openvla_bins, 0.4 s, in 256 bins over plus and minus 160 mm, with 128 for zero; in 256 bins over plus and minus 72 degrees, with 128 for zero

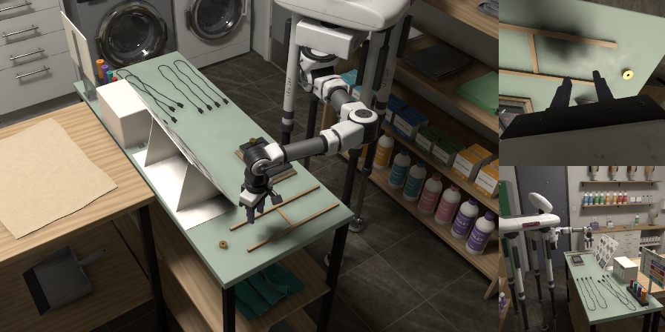R 19 148 1630, -1 73 69, -56 56 -61, 40. Base. Camera 1287, 2 -74 -68

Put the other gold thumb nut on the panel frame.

80 150 107 129 85 88 93 128 128 128
